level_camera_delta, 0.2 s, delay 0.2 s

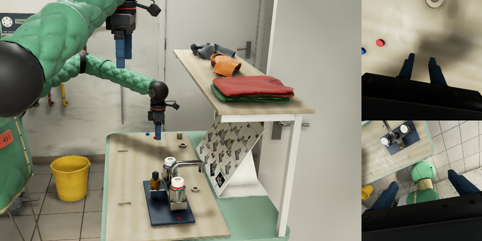R -145 217 1056, 0 100 0, -3 0 -100, 110. L -81 684 1653, 0 100 0, 15 0 -99, 32. Camera 1593, 1 35 94, 100 -3 0

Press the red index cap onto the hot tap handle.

R500500500500500500500 L483524596501500500500
